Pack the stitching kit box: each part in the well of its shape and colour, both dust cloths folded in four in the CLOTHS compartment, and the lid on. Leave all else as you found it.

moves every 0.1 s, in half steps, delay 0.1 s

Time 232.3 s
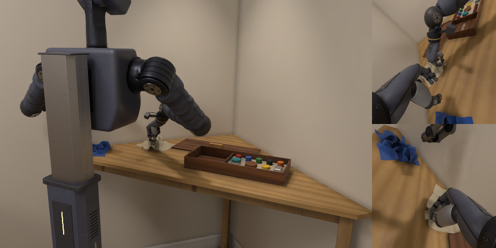C513 R458620660500600500437500578000t515540623i517555624m507545563r490543556l478542551e515575574 L417590653500600500407500463034t515478624i524428625m506428625r490460566l479461560e323566619

R509496470
R509496470
R509496470
R508496469
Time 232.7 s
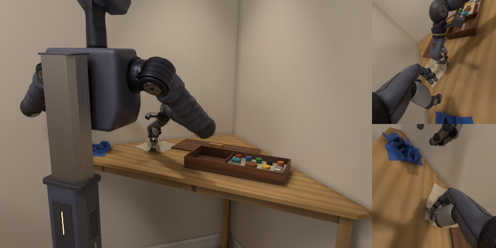C513 R460619653500600500437500578000t515540623i517555624m507545563r490543556l478542551e519576569 L417590653500600500407500463034t515478624i524428625m506428625r490460566l479461560e323566619

R508496469
R508496469
R509498470
R509498470
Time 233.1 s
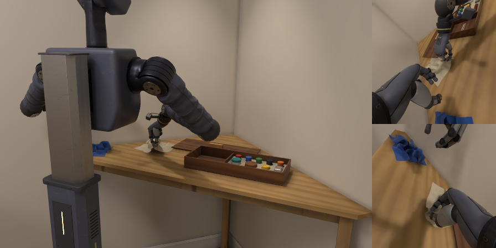C513 R461618645500600500437500578000t515540623i517555624m507545563r490543556l478542551e524577562 L417590653500600500407500463034t515478624i524428625m506428625r490460566l479461560e323566619

R508498471
R509500470
R509502470
R511502471
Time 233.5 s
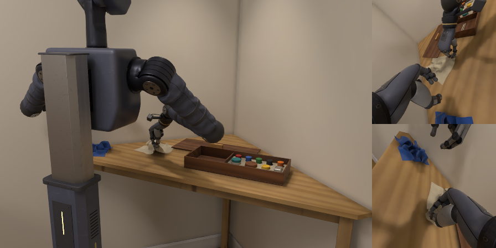C513 R463618640500600500437500578000t515540623i517555624m507545563r490543556l478542551e526577558 L417590653500600500407500463034t515478624i524428625m506428625r490460566l479461560e323566619

R509502470
R509502470
R511504471
R511504471
